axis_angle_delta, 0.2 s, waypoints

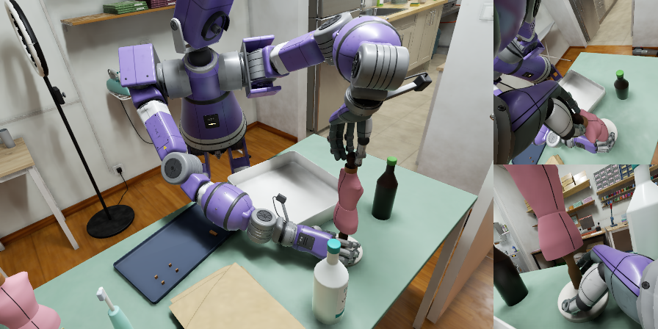R 539 299 32, -23 82 -52, 88 40 25, 64, tips 16 8 124, 21 87 125, 4 87 125, -13 87 121. L 542 297 299, 17 1 -98, 98 5 17, 24, tips 16 -27 125, 21 -66 125, 4 -66 125, -12 -63 122. Base. Camera 1063 21 661, -83 7 -55, 15 99 -9

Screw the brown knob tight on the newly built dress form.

right position: 0.0 -0.2 -0.9; rotation: -0.36 -0.92 -0.13 1.2; gripper: 6.7; thumb: -1.8 -0.2 -0.2; index: 0.0 0.0 0.0; middle: 0.0 0.0 0.0; ring: 0.0 0.0 0.1
left position: 0.0 0.0 -0.1; rotation: -0.41 0.45 0.80 0.4; gripper: 2.9; thumb: -0.1 0.3 -0.1; index: 0.0 -0.1 0.0; middle: 0.0 -0.2 0.0; ring: 0.0 -0.2 0.0
base: 0.0 0.0 0.0
